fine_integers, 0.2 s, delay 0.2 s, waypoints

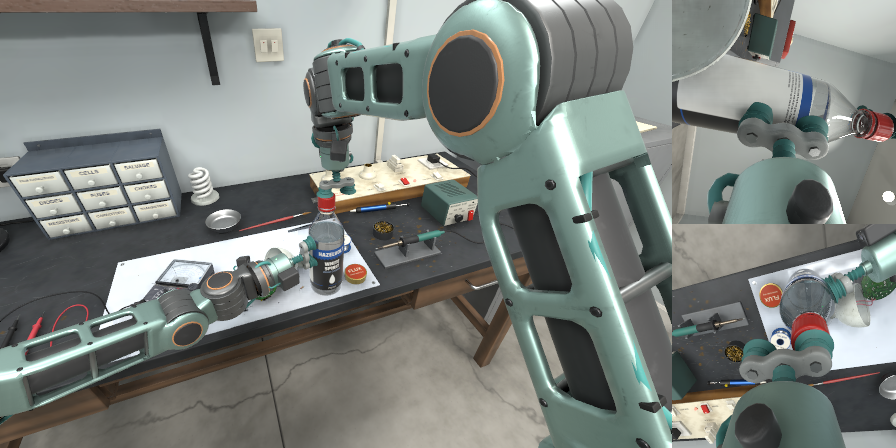R 619 -207 245, -4 -7 -100, -1 100 -7, 0. L 604 -146 123, 30 -95 1, 0 1 100, 0. Camera 132 -19 552, 75 -29 -59, -35 -94 1
61861,-20691,24495,199,-30971,1127,0,60403,-14570,12289,15492,2426,2373,0

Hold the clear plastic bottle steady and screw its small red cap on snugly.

59923,-20219,24217,-12174,-27863,741,0,60331,-14793,12306,15512,2328,2359,0
